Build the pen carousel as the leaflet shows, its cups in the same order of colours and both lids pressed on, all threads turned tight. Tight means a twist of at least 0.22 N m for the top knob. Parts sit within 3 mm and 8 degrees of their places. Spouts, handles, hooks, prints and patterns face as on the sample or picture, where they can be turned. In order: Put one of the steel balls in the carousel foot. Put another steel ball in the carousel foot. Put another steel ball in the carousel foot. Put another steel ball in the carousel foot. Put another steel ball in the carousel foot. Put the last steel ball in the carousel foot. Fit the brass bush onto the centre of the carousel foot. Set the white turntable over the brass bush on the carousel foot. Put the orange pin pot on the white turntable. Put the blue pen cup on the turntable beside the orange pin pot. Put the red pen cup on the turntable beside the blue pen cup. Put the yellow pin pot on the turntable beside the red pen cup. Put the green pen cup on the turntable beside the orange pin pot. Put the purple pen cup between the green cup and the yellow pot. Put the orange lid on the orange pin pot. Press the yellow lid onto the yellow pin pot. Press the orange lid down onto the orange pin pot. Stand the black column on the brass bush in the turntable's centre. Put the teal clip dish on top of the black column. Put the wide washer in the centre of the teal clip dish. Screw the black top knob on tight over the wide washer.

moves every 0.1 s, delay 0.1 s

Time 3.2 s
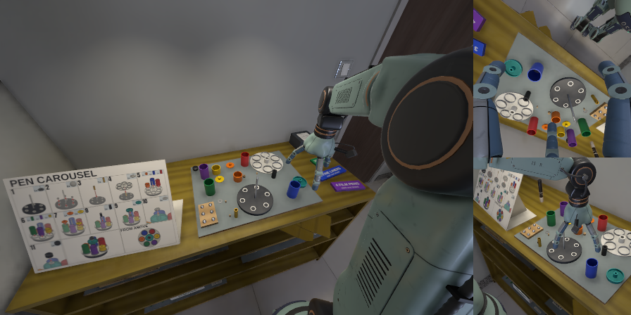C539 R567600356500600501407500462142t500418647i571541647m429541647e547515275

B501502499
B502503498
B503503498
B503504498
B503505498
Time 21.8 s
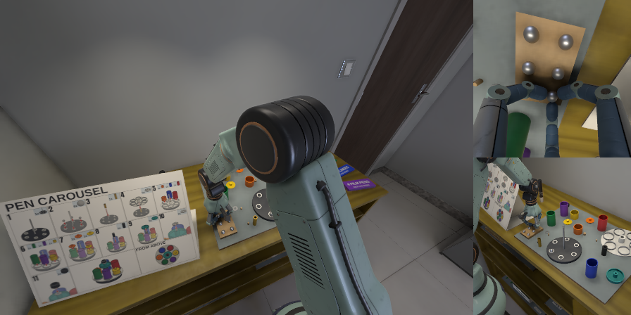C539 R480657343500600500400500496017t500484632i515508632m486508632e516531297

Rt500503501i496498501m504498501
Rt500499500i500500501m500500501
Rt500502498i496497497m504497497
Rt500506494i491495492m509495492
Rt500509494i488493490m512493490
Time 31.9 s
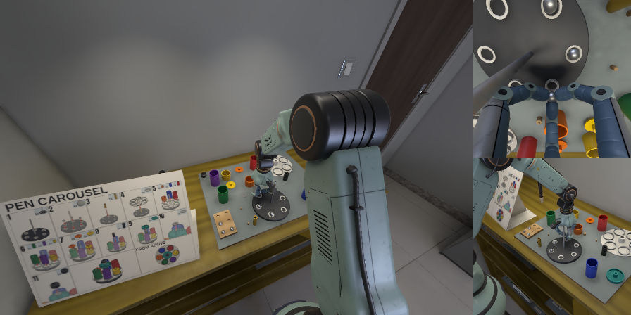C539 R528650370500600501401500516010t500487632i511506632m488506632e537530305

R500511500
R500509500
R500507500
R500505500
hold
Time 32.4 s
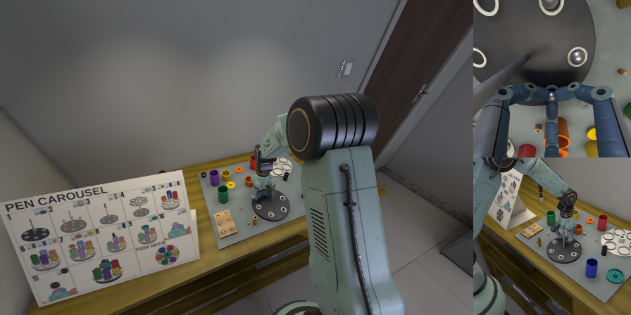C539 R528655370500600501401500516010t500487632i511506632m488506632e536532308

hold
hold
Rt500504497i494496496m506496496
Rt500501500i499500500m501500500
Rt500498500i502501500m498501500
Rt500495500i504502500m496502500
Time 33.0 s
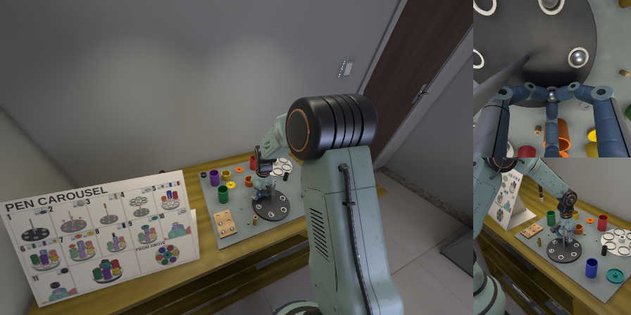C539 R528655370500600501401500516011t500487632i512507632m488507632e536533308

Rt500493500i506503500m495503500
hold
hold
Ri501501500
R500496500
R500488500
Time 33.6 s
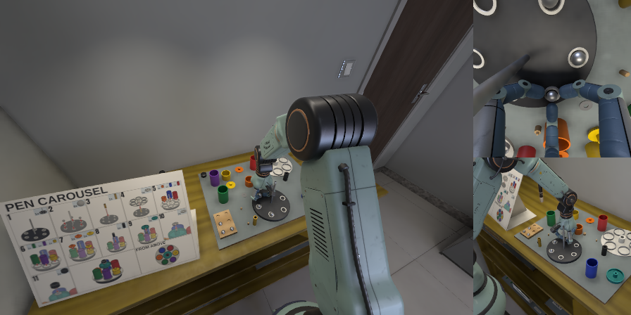C539 R528655370500600501401500516025t500479632i518510632m483510633e536532308

R492481496
R476480489500498500500
R465484480499497500500
R462490471499496500500
R466495463500496500500
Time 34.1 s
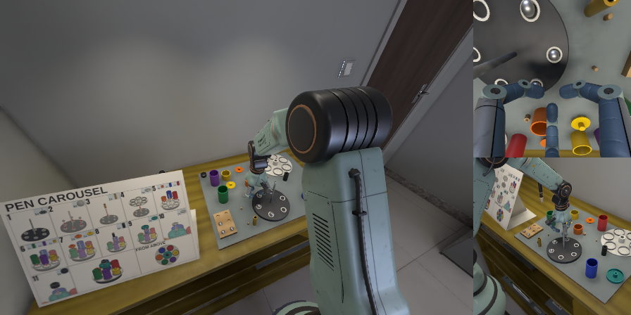C539 R519647366500600501401500514025t500479632i518510632m483510633e534528301

R472499459500496500500
R475501456499496500500
R477502455499496501500
R478504456500497501500
R479506460500497500500
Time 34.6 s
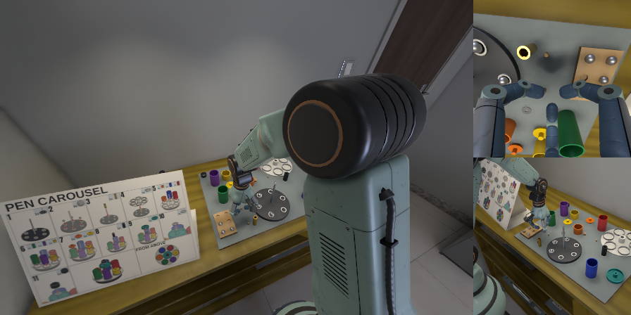C539 R502646341500600501400500506025t500479632i518510632m483510633e529521286

R482508469499497500500
R488509481
R494507490
R498503497
hold
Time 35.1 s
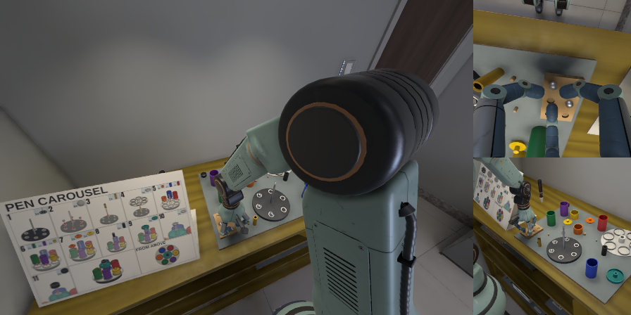C539 R495650329500600501400500503025t500479632i518510632m483510633e527521284

hold
R500505500
R500510500
R500512500500499500500
R500512500
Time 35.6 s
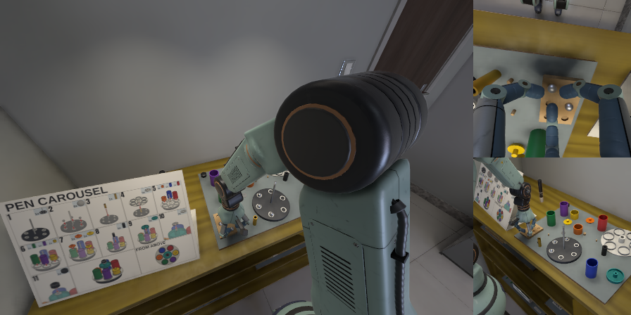C539 R495652329500600501400500503025t500479632i518510632m483510633e526521286

R500510500
R500508500
R500505500
hold
hold
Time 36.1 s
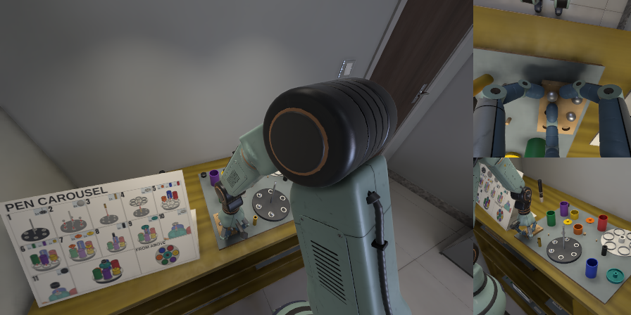C539 R495657329500600501400500502025t500479632i518510632m483510632e524523289

Rt500505500i496498500m504498500
hold
Rt500505500
Rt500504501i496498501m504498501
Rm504498501
Rt500503500i496498500m504498500
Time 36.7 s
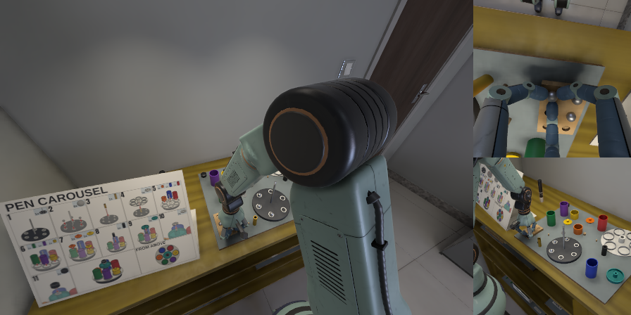C539 R495657329500600501400500502014t500485632i513508632m487508632e524523289

Rt500501498i498499498m502499498
Rt500505496i493496494m507496494
Rt500508494i489493491m511493491
Rt500509494i488493491m512493491
R500495501
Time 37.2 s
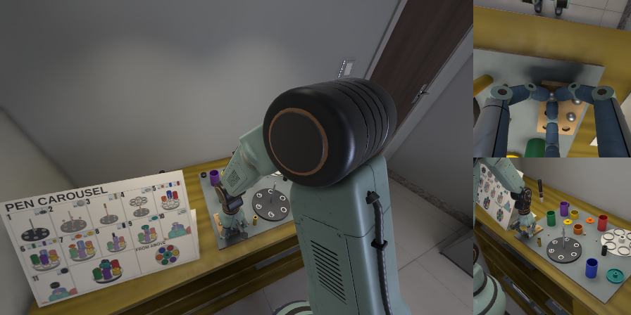C539 R495657329500600501400500502010t500487632i512507631m489506632e524523289

R501488501
R508478502
R518468505500501500500
R530467507
R539475507500501500500
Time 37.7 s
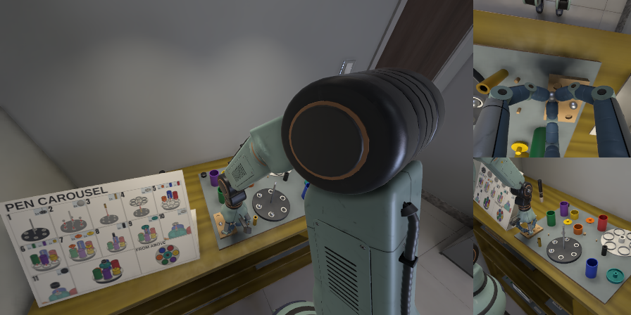C539 R499648331500600501400500503010t500487632i512507632m489506632e529519283

R545484506
R547491505500501499500
R548495504499502499500
R549498505
R549501506500501499500
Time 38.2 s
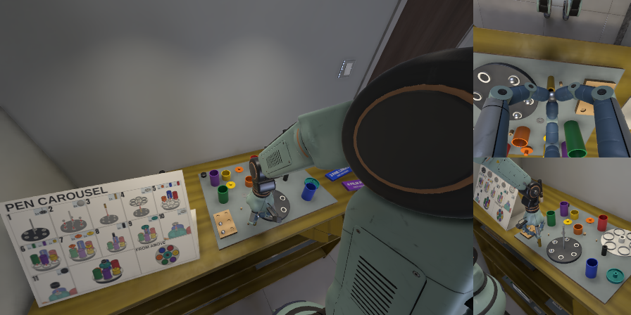C539 R523640333499600501400499505010t500487632i512507632m489506632e539515275

R549503507501501499500
R548506511500502499500
R545509517500502499500
R534514525
R518518531500501499500
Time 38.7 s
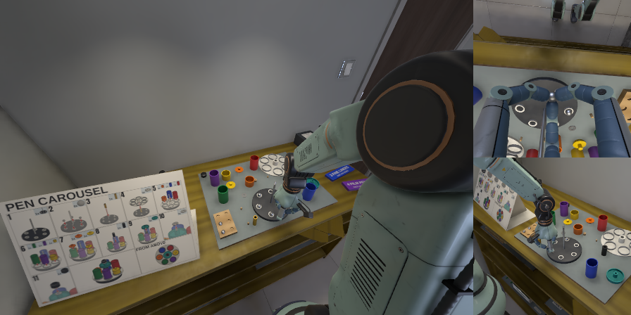C539 R550642340499600501400499508010t500487632i512507632m489506632e545517283

R505518529500502499500
R499514520
R498509510
hold
R499501500
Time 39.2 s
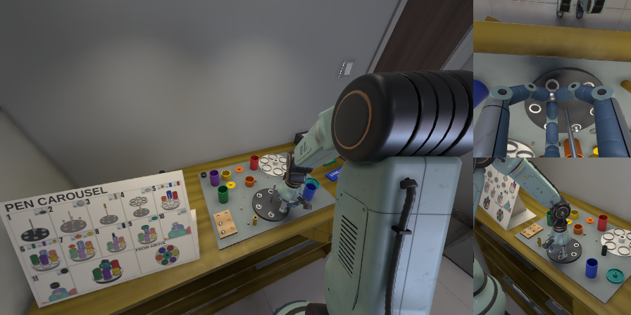C539 R553649350500600500400500510010t500487632i512507632m489506632e546522293

hold
hold
R500505500
R500509500
R500511501
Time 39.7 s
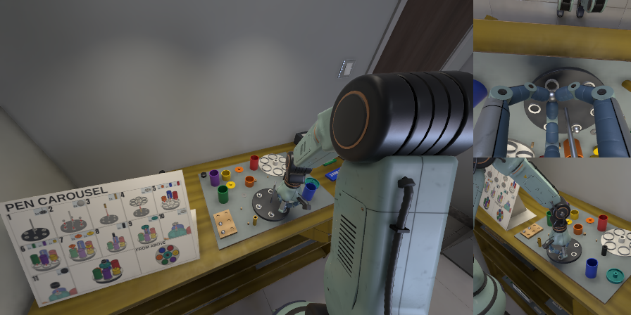C539 R552650351500600501400500510010t500487632i512507632m489506632e546522294

R500510500
R500508500
R500506500
hold
hold
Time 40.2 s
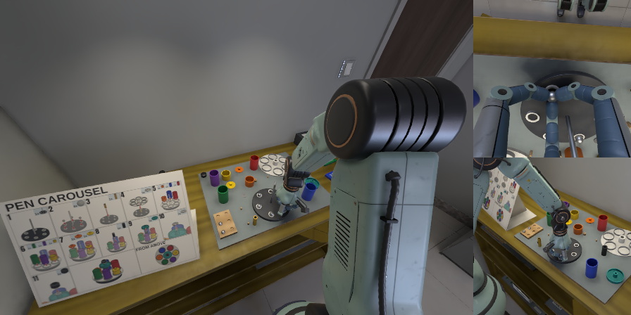C539 R552655351500600501400500509010t500487632i512507632m489506632e546524297

hold
Rt500504497i494496496m506496496
Rt500500501i499500500m501500500
Rt500498500i502501500m498501500
Rt500496500i504502500m496502500
Rt500494500i505503500m494503500
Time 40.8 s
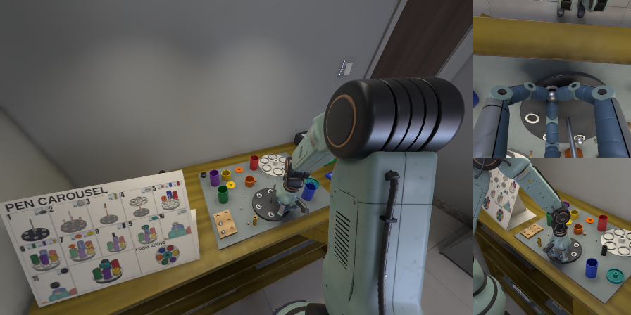C539 R552655351500600501400500510013t500485632i513507632m488507632e546525298

hold
hold
hold
R500496500t500499500
R501488499
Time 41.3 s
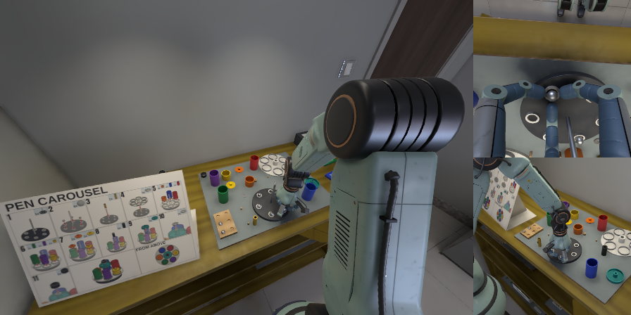C539 R552655351500600501400500510024t500480632i517510632m482510632e546525298

R502477492
R502467483
R494466474
R482475469
R469487470
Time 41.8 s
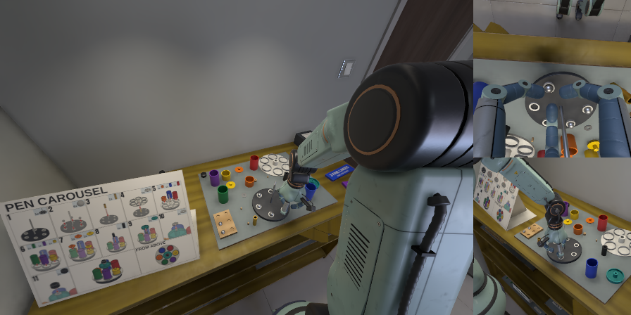C539 R552642344500600501400500510025t500479632i517510632m482510632e545518283

R460495477
R454499483
R452502488
R450504491
R450506494
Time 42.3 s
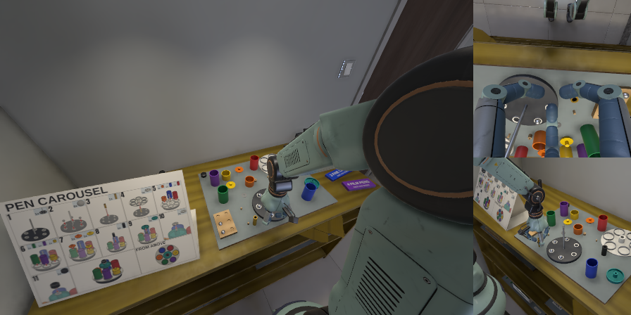C539 R531639332501600501400501510025t500479632i517510632m482510632e541515272

R450507497
R450508500
R449509503
R450511505
R453513506
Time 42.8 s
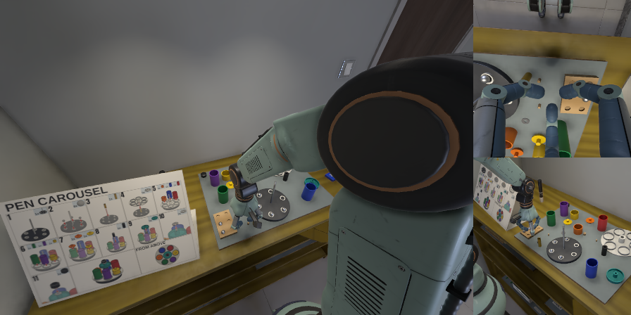C539 R504643331501600501400501510025t500479632i517510632m482510632e533517279

R457514508
R466514508
R478512506
R490508503
R497504501
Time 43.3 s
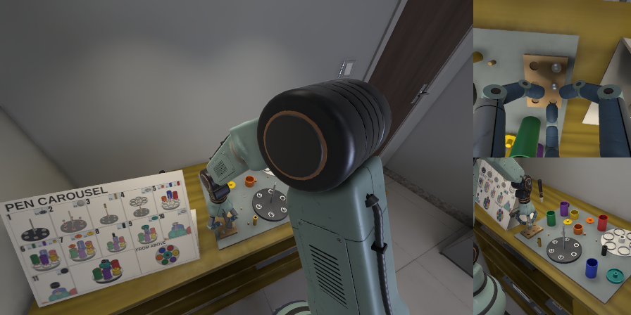C539 R484649334500600500400500510025t500479632i517510632m482510632e522524288

hold
R500500500
hold
R500502500
R500507500
R500511501
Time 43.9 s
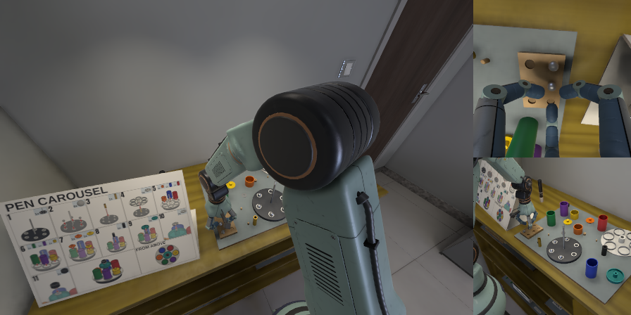C539 R483650335500600500400500510025t500479632i517510632m482510632e521524289

R500512501
R500511500
R500510500
R500507500
hold
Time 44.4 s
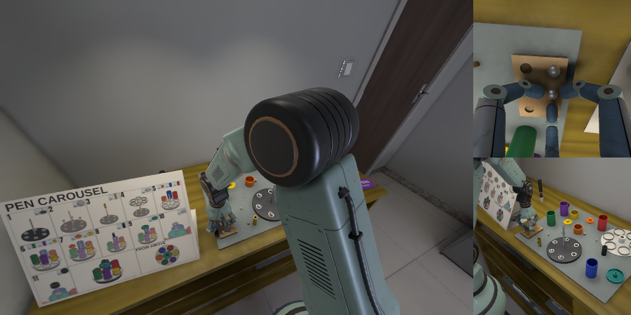C539 R483656335500600500400500510025t500479632i517510632m482510632e518527292

hold
hold
Rt500505501i496498501m504498501
hold
Rt500505500i496498500m504498500
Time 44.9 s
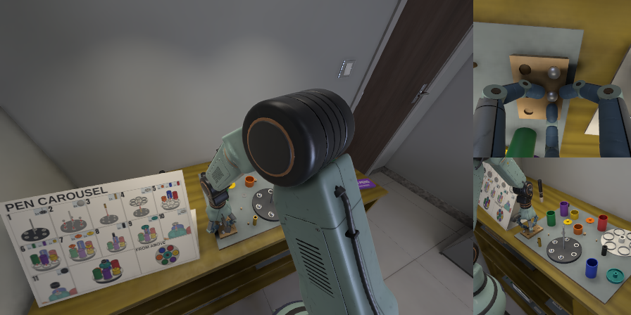C539 R483657335500600500400500510023t500481632i517510632m483510632e518527293

Rt500504500i495497500m505497500
Rt500504500
Rt500499500i500499500m504498500
Rt500501499i498498498m502499498
Rt500505496i493496494m507496494
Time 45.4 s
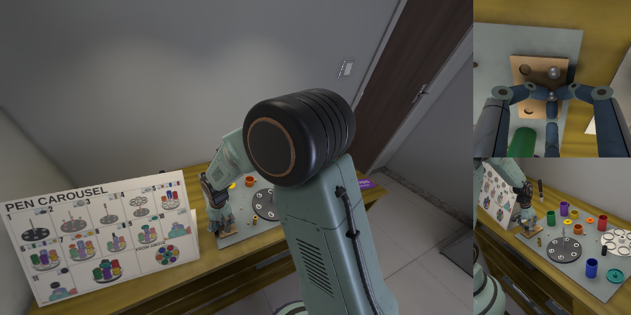C539 R483657335500600500400500510012t500485633i513507633m489506633e518527293

Rt500509494i488493491m511494491
Rt500510494i487493491m512493491
R501497500t500509494i487493491
R503489502
R509480507
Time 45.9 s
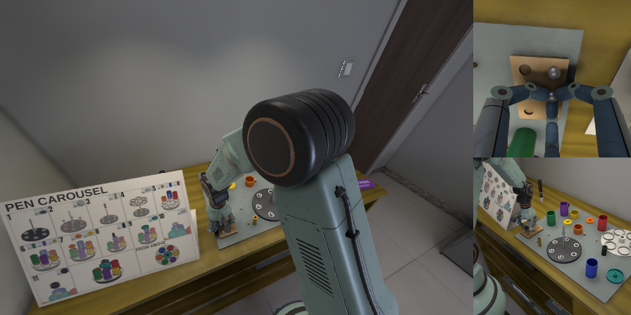C539 R483656335500600500400500510010t500487632i512507632m489506632e519526292

R520473517
R529472526
R534476532
R535481536
R535486537
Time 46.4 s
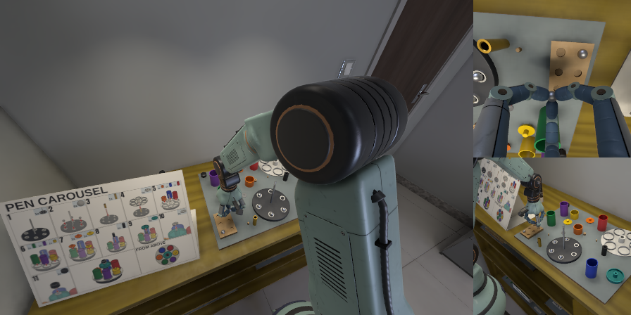C539 R495644345499600500400499510010t500487632i512507632m489506632e527523290

R536489537
R538491537
R540494536
R542497532
R544500528
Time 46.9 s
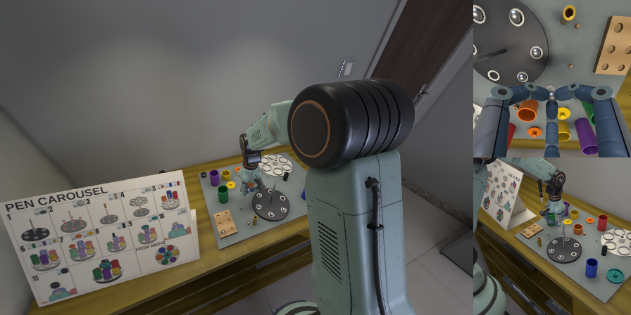C539 R518638367499600500400499509010t500487632i511507632m489506632e535526298

R548504523
R546511516
R539520509
R527525505
R513522502
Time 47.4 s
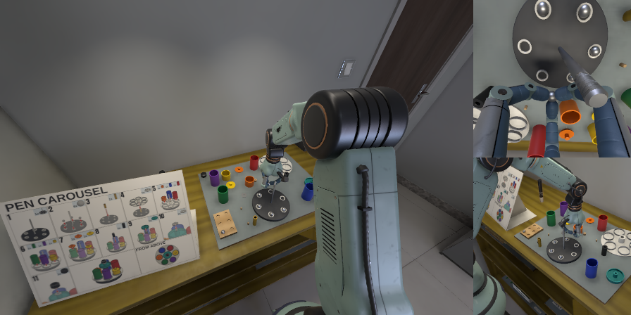C539 R539642376499600500400499509010t500487632i511507632m489506632e541530305

R503515500
R499507499
hold
hold
R500500500
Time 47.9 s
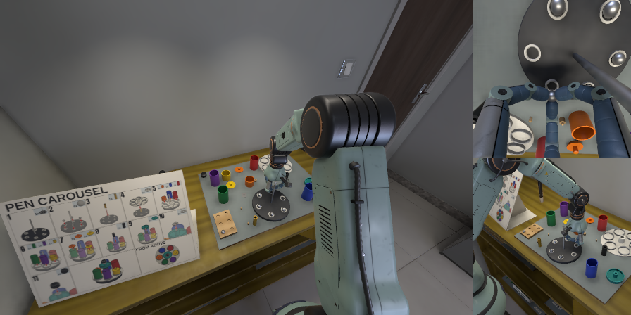C539 R542649376500600501400500510010t500487632i511507632m489506632e542532309

R500502500
R500506500
R500510500
R500510500
R500509500
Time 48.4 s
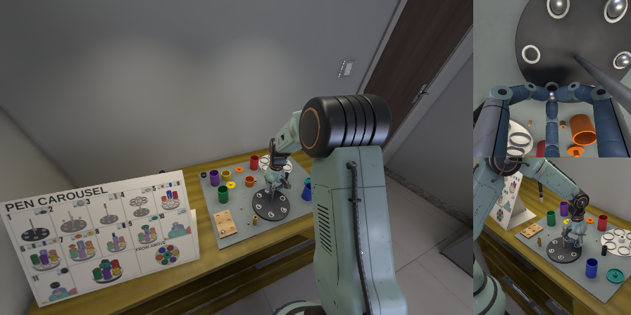C539 R543652376500600501400500510010t500487632i511507632m489506632e542533310

R500508500
R500506500
hold
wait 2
Rt500505497i492495495m508496495
Rt500501499i498499499m501499499
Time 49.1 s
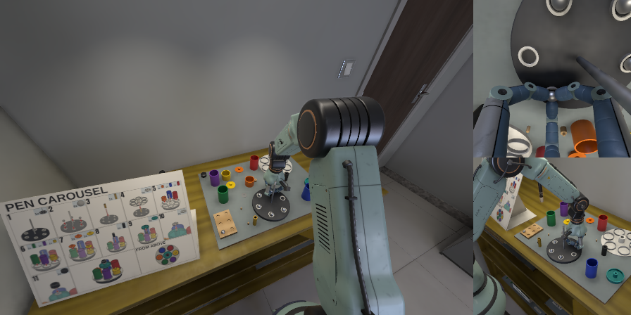C539 R543655376500600501400500510010t500487632i511507632m489506632e542535311

Rt500498500i501501500m499501500
Rt500496500i503502500m497502500
Rt500494500i506503500m494504500
Rt500495500
hold
